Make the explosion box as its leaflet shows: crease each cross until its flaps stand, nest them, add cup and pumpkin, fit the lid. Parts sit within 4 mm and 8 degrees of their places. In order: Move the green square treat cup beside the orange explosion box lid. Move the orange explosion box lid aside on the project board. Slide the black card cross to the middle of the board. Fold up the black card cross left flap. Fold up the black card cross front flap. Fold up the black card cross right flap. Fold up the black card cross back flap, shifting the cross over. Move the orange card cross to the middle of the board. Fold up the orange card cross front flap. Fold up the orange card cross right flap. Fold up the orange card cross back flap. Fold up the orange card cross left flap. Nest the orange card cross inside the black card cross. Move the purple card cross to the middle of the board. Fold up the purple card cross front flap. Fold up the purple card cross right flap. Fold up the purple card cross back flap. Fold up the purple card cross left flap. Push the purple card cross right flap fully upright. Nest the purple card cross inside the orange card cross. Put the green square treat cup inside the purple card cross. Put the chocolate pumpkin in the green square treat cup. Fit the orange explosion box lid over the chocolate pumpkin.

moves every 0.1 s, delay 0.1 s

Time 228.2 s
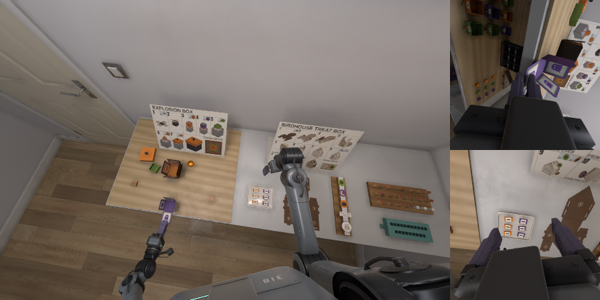C569 R564701301500600500598500519094e568652211 L419746243514550586508413549007e441645164

hold
hold
hold
L500495501495499501506
L500487502491499501500
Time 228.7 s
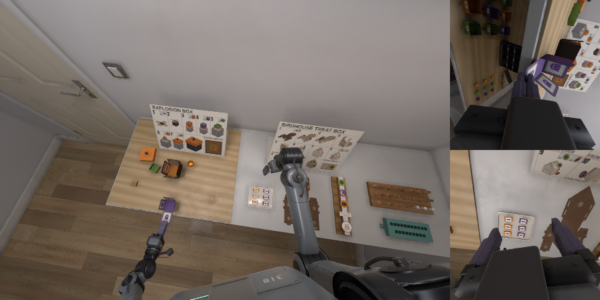C569 R564701301500600500598500519094e568652211 L419746243514549586507413548005e441645164

L501483504489499502506
L501483506488500502506
L501485509486500502506
L501487510483500503500
